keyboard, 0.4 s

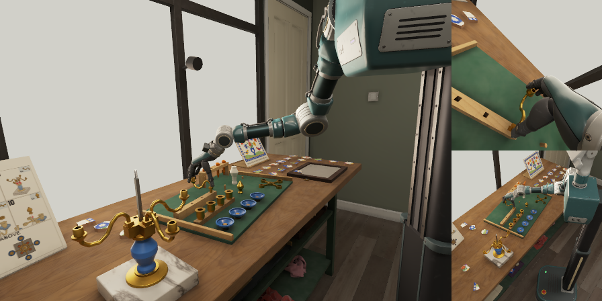R -117 316 984, -5 100 4, -87 -6 49, 96, tips 15 -9 124, 22 102 126, 3 104 125, -12 97 122, -28 97 106. Base. Camera 399, -1 19 98, 100 4 0

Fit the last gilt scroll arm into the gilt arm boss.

> r2 x14 index -1 1 0 middle 2 0 0
